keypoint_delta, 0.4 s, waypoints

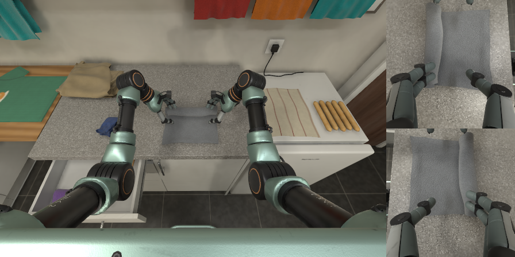R 79 599 478, -50 86 12, 0 -14 99, 57, tips 0 -38 146, 12 37 147, -12 36 147. L -95 598 477, 48 87 12, 0 14 -99, 58, tips 0 38 145, 12 -37 147, -12 -37 147. Base. Head 0 56. Camera 829, 0 83 55, 100 0 0

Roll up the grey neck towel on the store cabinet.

R496503470498497512498500487t500507500i500493500m500493500 L504503471502497514502501485t500491500i500507500m500508500 B500500500
